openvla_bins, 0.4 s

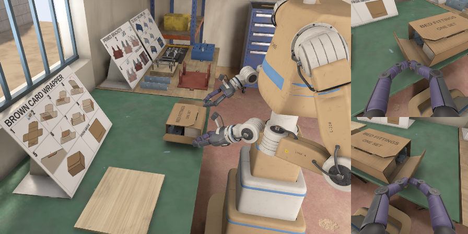R 138 -60 1279, -83 55 12, -21 -51 83, 0, tips 0 -9 145, 0 6 146. L 79 89 1033, -69 20 70, 58 -42 69, 0, tips 0 8 146, 0 -7 146. Base. Camera 664, 2 -85 -52

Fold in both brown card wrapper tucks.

127 128 121 178 100 121 0 128 128 128 128 128 128 130 121 131 86 137 166 0 128 127 127 128 128 128 128 128 128
